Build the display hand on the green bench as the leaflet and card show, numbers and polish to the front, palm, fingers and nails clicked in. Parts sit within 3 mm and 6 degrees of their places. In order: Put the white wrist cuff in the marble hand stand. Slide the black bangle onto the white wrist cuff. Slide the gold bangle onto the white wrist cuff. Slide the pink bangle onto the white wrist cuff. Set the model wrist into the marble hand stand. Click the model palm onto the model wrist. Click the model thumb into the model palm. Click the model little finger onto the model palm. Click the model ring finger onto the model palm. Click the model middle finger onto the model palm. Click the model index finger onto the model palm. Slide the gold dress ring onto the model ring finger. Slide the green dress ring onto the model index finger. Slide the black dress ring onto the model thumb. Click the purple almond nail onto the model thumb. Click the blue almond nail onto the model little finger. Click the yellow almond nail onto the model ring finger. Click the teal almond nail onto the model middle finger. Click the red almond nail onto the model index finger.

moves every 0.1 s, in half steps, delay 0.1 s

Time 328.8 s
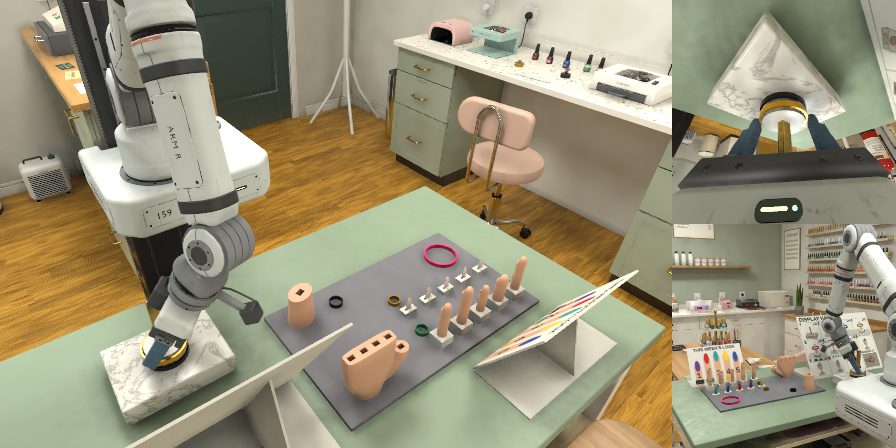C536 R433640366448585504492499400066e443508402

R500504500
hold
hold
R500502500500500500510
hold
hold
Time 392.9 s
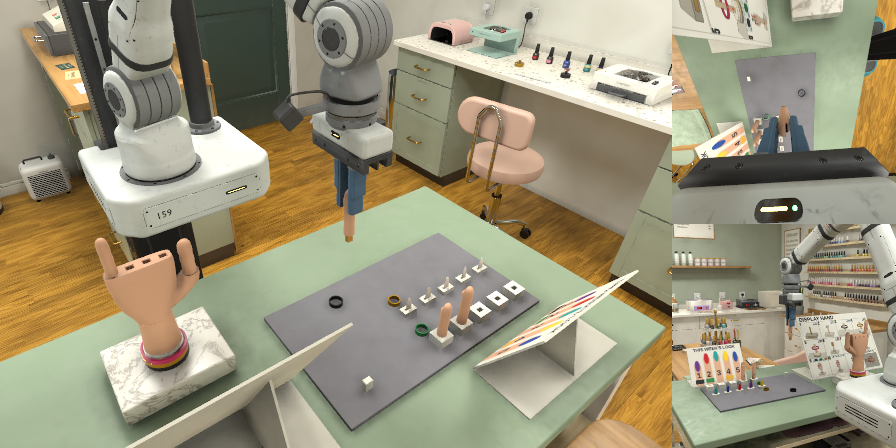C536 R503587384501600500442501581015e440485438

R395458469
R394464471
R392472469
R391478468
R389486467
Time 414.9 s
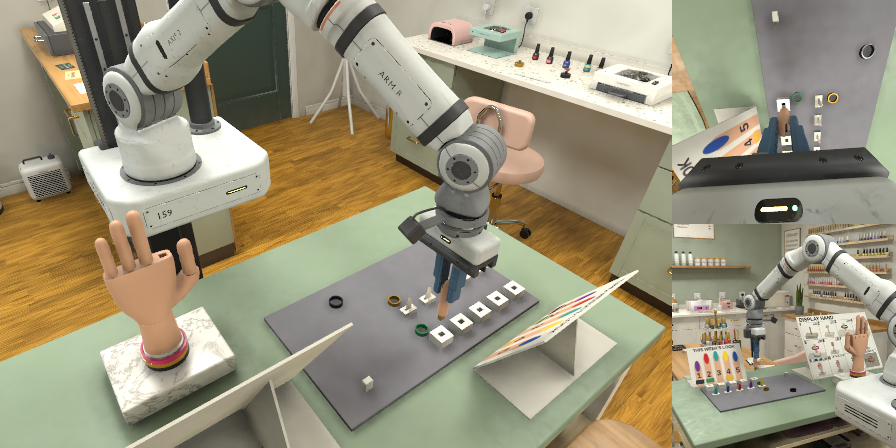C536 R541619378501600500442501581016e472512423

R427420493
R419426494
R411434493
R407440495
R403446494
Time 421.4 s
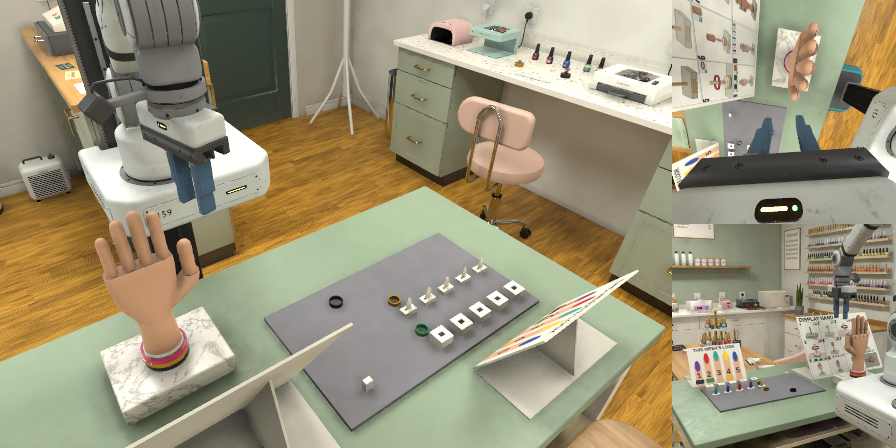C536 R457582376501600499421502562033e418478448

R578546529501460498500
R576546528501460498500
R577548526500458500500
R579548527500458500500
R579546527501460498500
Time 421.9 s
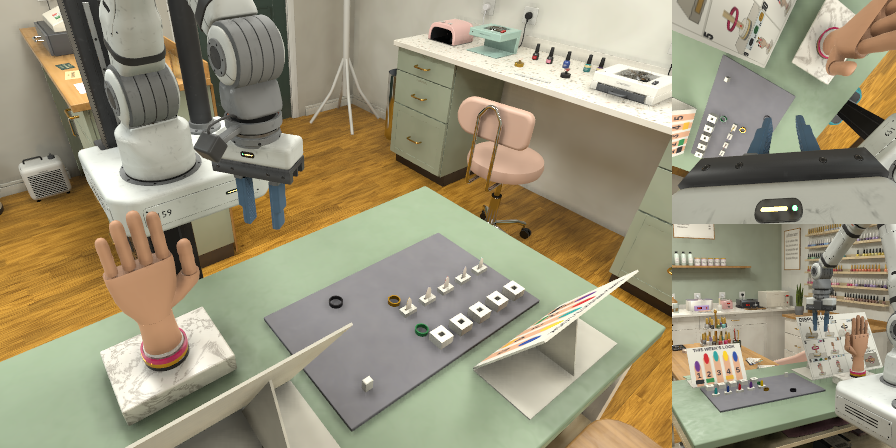C536 R479596384501600499403501526033e431482440

R576544528501460498500
R577546526501460498500
R578546529500460500500
R579548527498460499500
R576550528501458498500
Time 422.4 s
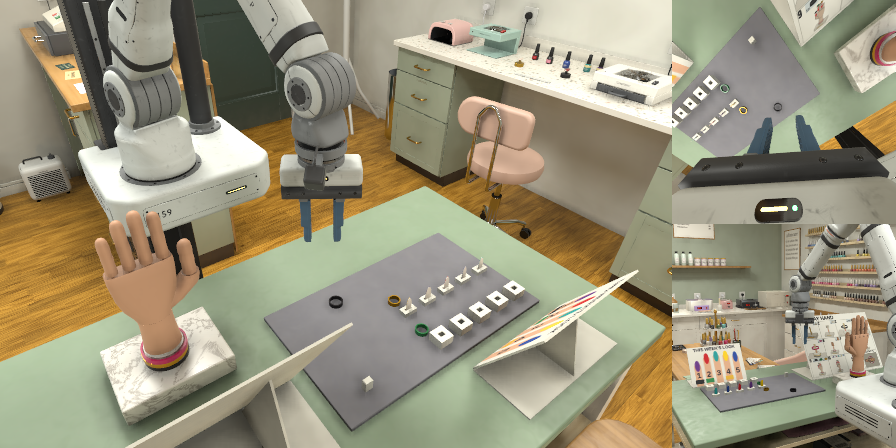C536 R498607390500600500400500494033e444487436

R576556528501458498500
R577562526500460500500
R575574526500462500500
R570582525501464498500
R560592522501468498500
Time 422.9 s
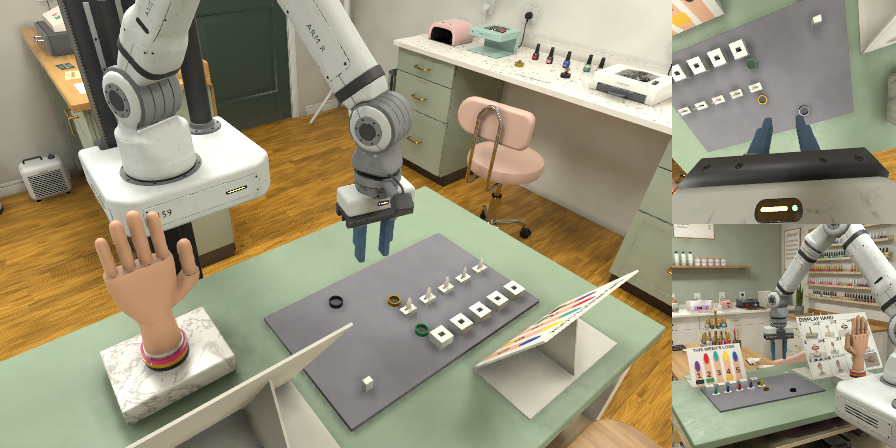C536 R519624398500600500410500456033e465502432

R547594516498476499500
R528582510498486499500
R512560505501492498500
R502530501
R500510500
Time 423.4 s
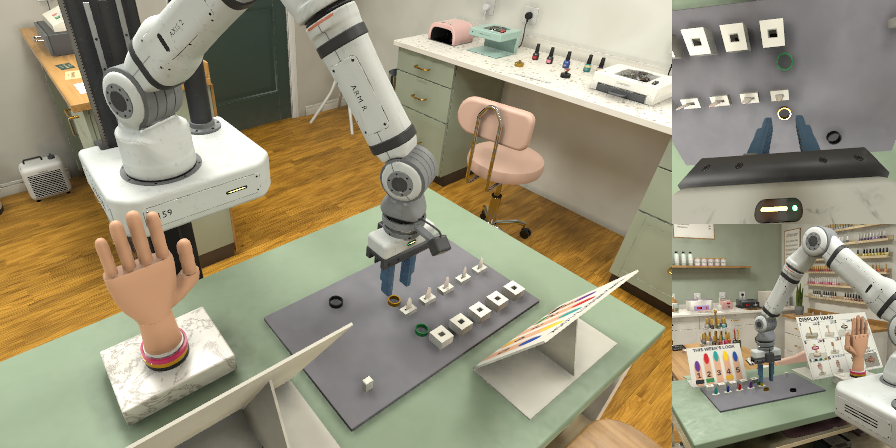C536 R528644401500600501419501442033e477514428

R500500500
hold
hold
R498510499
R498522499
R498528499
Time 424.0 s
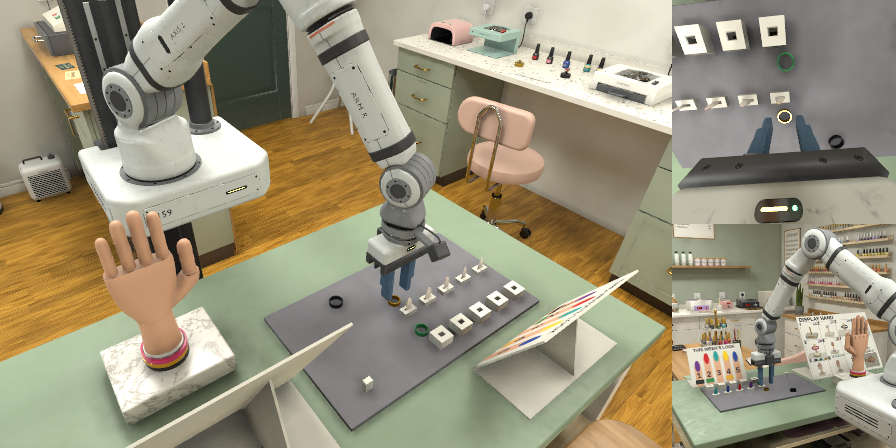C536 R528646401501600501419501442033e478515428

R500524500
R500516500
R500510500
hold
hold
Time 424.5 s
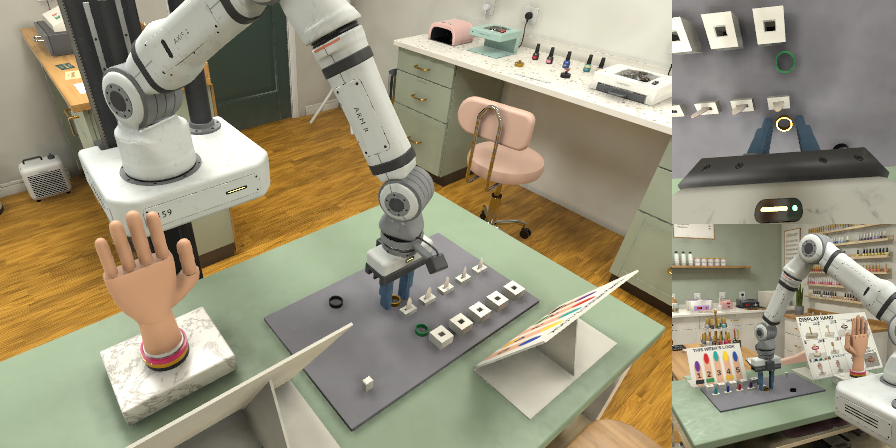C536 R528651401501600501419501442033e479518427

R499500502498500499467
hold
hold
hold
hold
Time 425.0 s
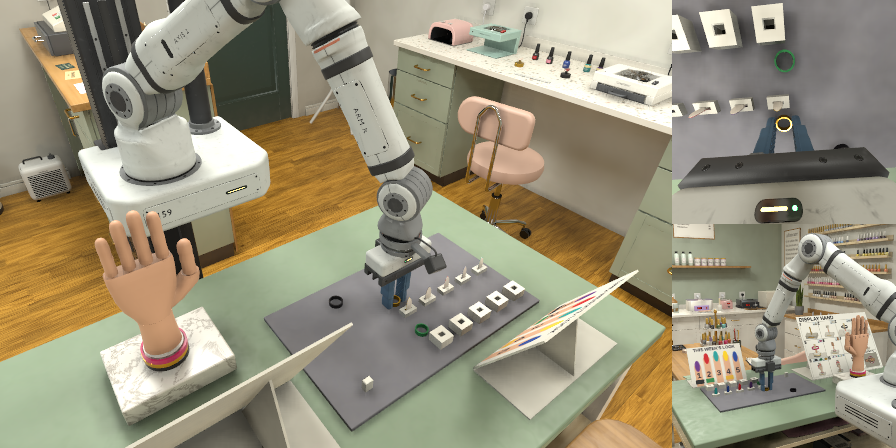C536 R528651401501600500419501442022e479517427

hold
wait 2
R498476499
R497450497500502500500
R484422494500508500500
R469408490502514501500
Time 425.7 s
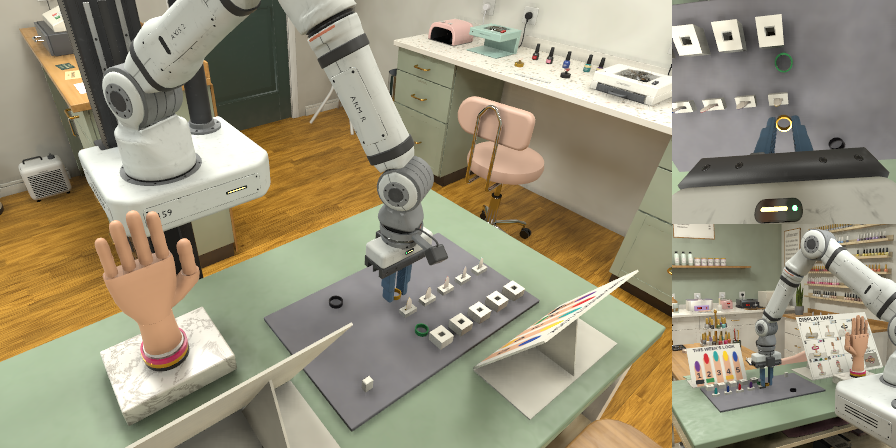C536 R527642400501600500417501444021e475511429

R455402482502522501500
R443404478499528502500
R431412473499532502500
R424418472500536500500
R420426471502538501500
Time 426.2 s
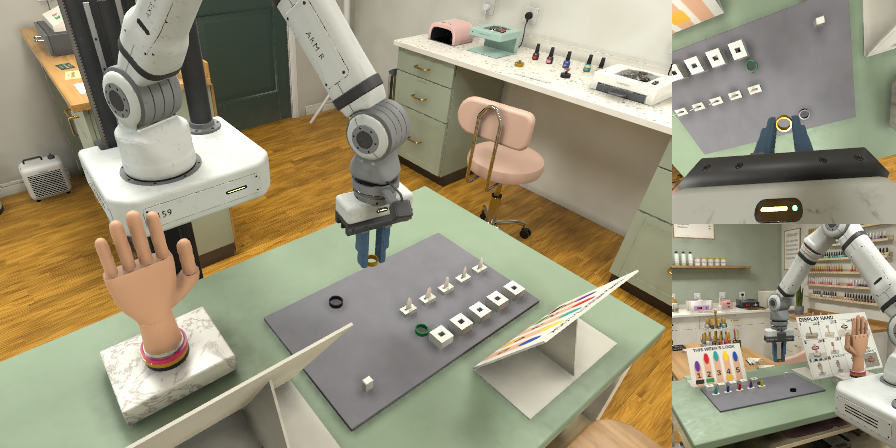C536 R511619395502600500406501466021e456495432

R416430469502538501500
R416436469500540503500
R416440466499540502500
R415444467499540502500
R415444467500540500500
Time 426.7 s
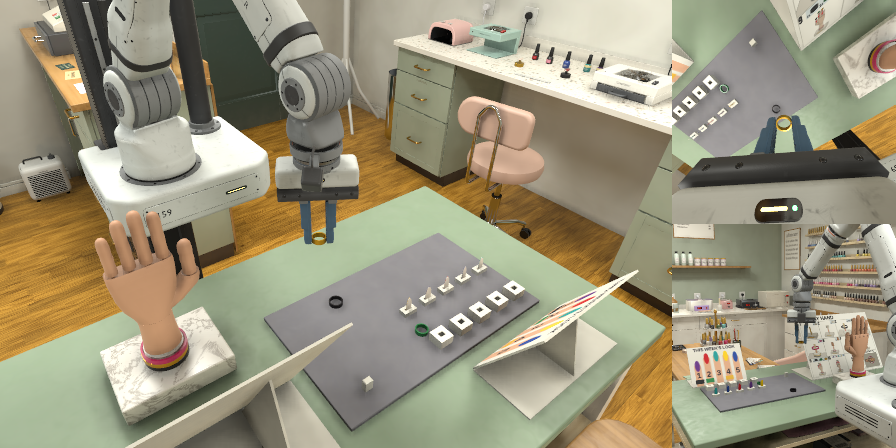C536 R490602386501600500400501501021e438485437

R416446469500540500500
R416446469500540500500
R418446467500540503500
R416446466500540503500
R416446466499540502500
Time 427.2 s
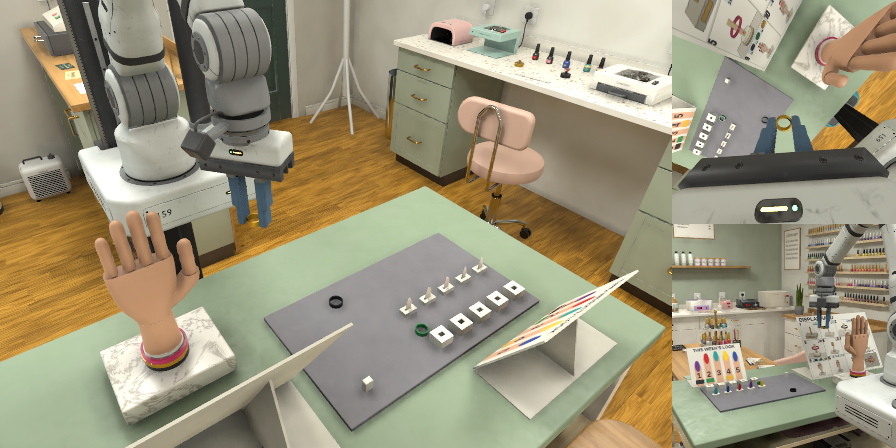C536 R468588378501600500407501536021e423480443

R416446466500540500500
R416446469500540500500
R415448467500540503500
R415452467500540503500
R418460467499538502500
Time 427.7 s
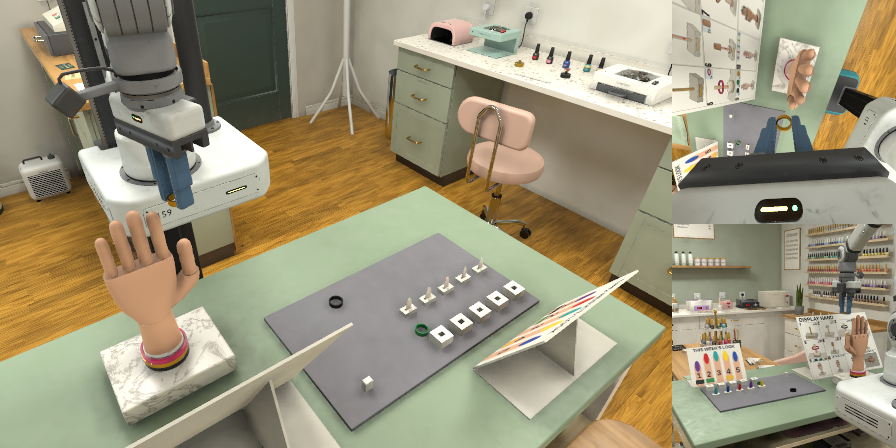C536 R446575370501600500425501567021e415478448

R425482471500534500500
R437504475500530500500
R460528482500520503500
R481538492499510502500
R496530499
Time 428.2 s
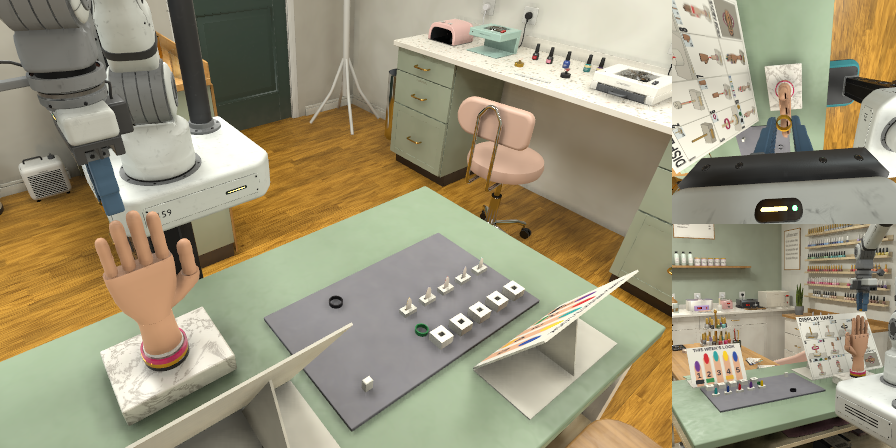C536 R433577364501600499442501581021e413478446

hold
hold
hold
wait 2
R500508500
R500516500
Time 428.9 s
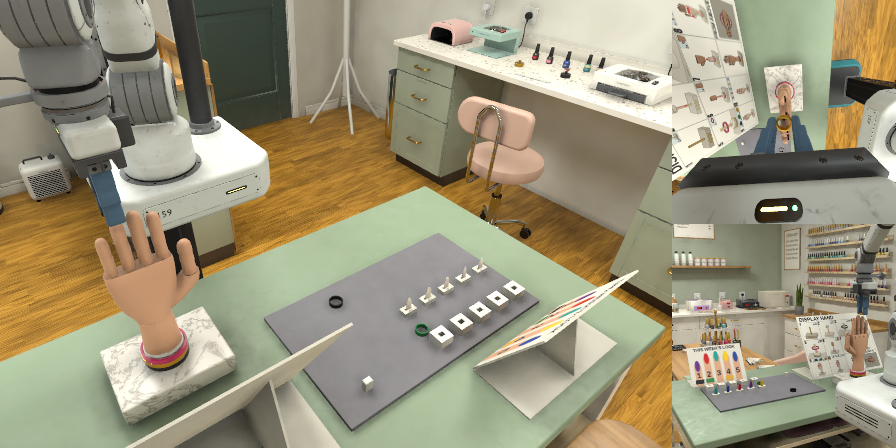C536 R433578364501600499442501581021e413478445

R500520500
R500518500
R500514500
R500510500
R500508500
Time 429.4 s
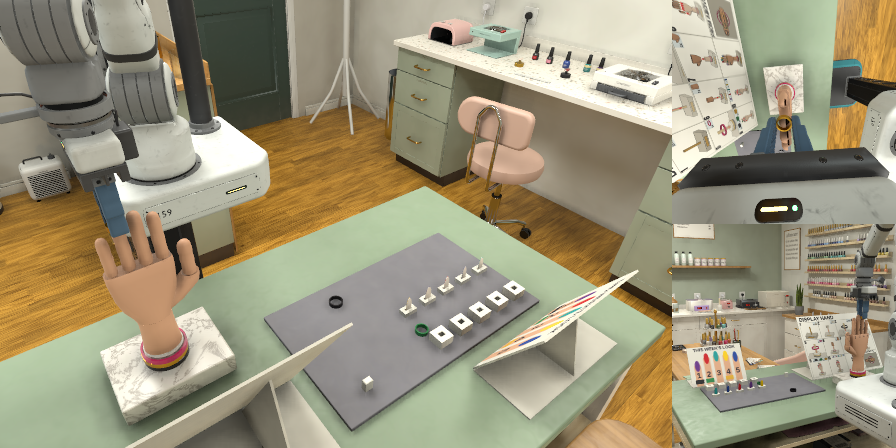C536 R433582364501600499442501581021e413479444

R500508500
hold
hold
R500500500
R499496502
R499498502
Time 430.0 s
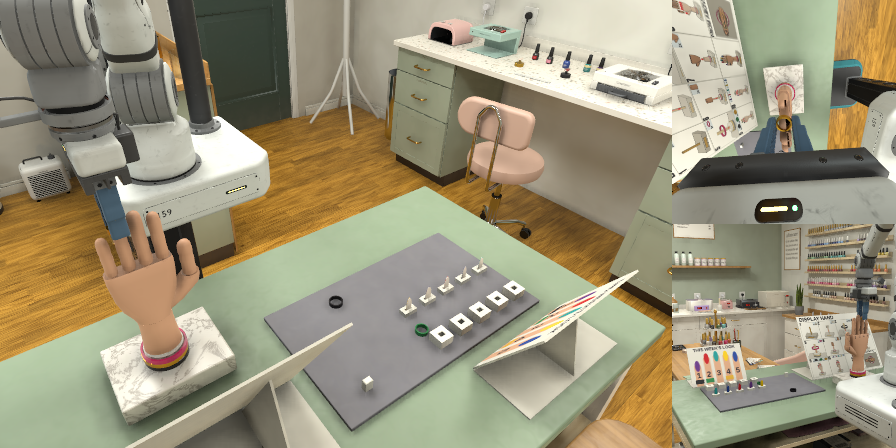C536 R433583364501600499442501581021e413479443

R499500502
R500504500
R501506498
hold
R500502500
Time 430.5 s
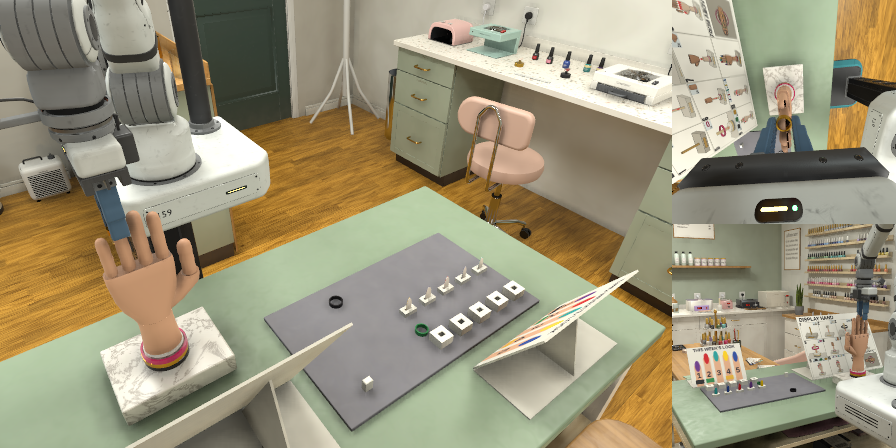C536 R433584364501600499442501581021e413479443

hold
hold
R500516500
R500534500
R500546500
R500548500
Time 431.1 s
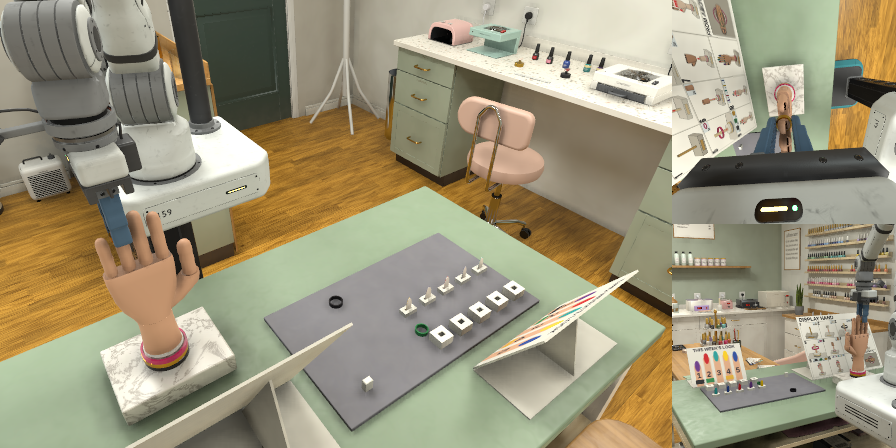C536 R433589364501600499442501581021e414480440

R499544502
R500536500
R500524500
R500512500
hold
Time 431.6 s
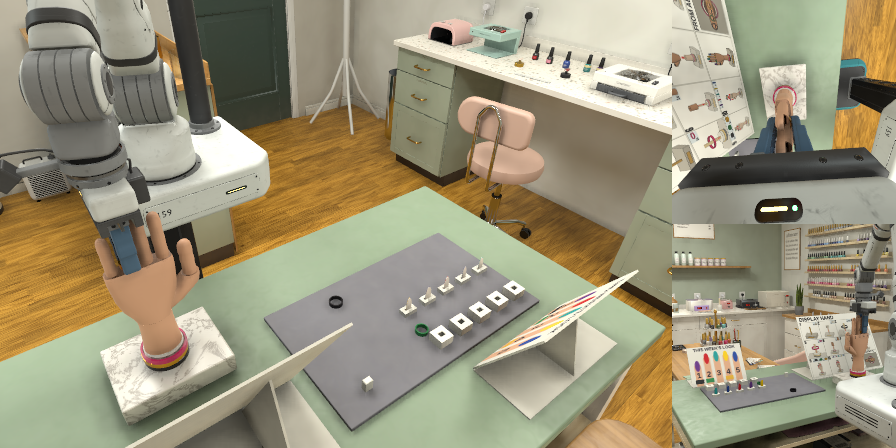C536 R433598364501600499442501581021e415481435

hold
R500500500
hold
R500500500500500500510
hold
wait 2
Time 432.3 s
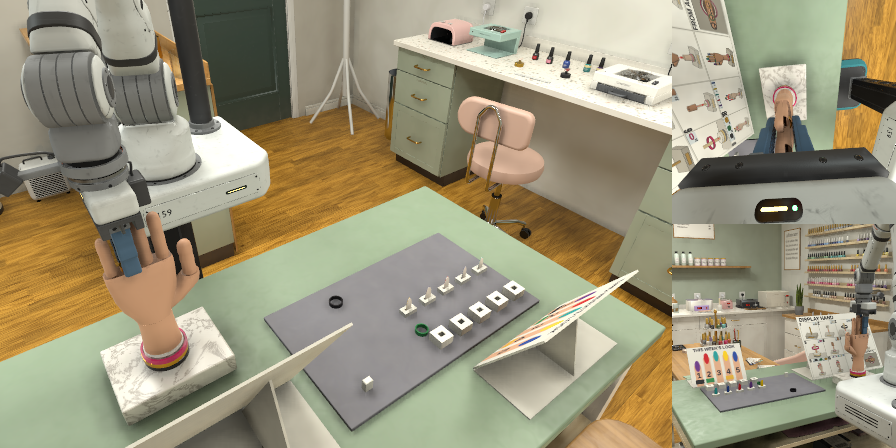C536 R433598364501600499442501581031e415481435

hold
hold
R500478500
R500454500
R500424500
R502408501
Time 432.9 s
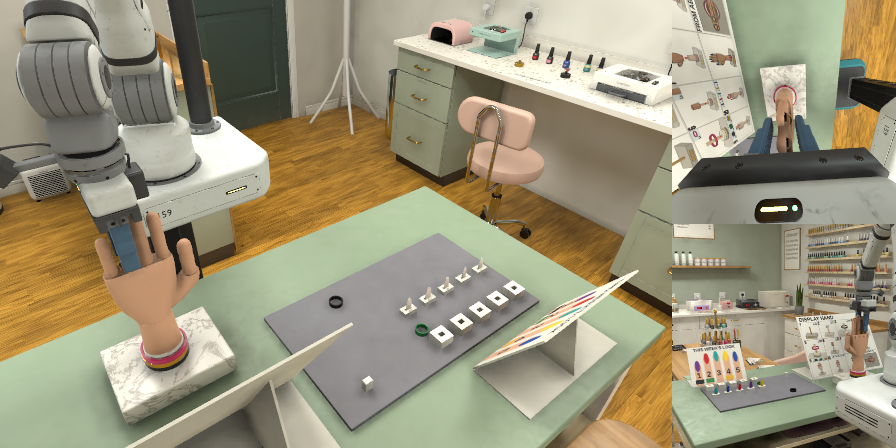C536 R433594364501600499442502581031e415480438

R510408501502496501500
R523426504502488501503
R546454508500478500500
R566476512500468500500
R578490513500464500500
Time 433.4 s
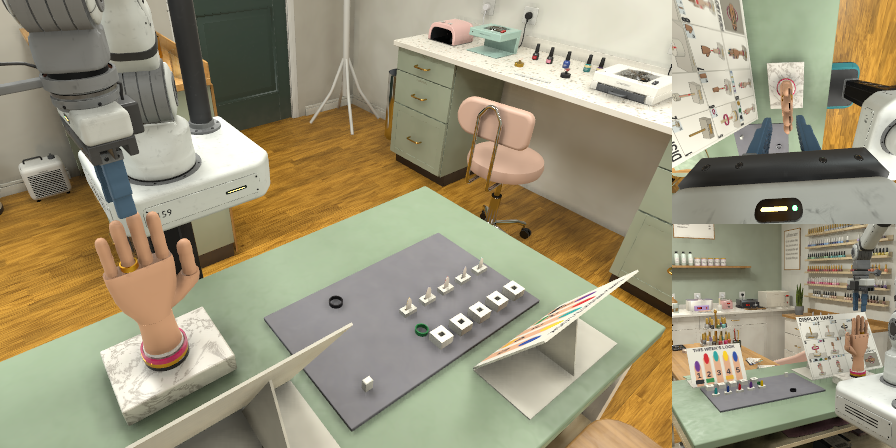C536 R437574365501600499436501576034e413478447

R581500513500462500500
R581510513501460498500
R582518514501460498500
R582528514500462500500
R581536516500462500500
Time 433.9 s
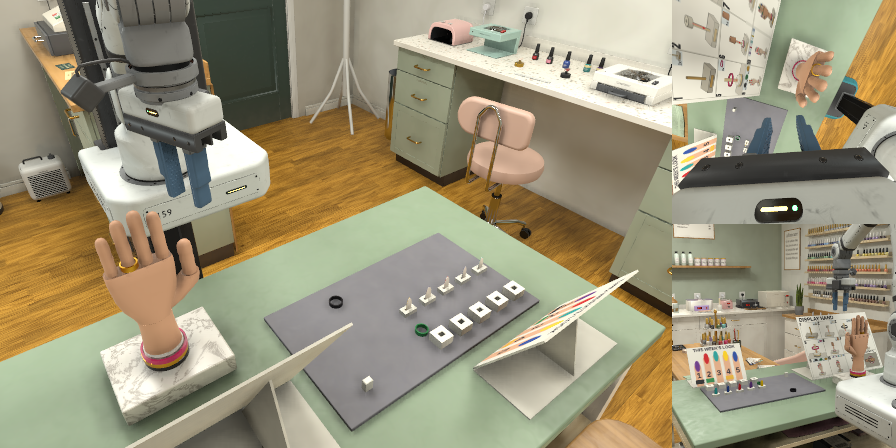C536 R458575369501600499414501550034e419479445

R581546516501460498500
R582556514501460498500
R581568513500462500500
R579574515500462500500
R578576516500462497500
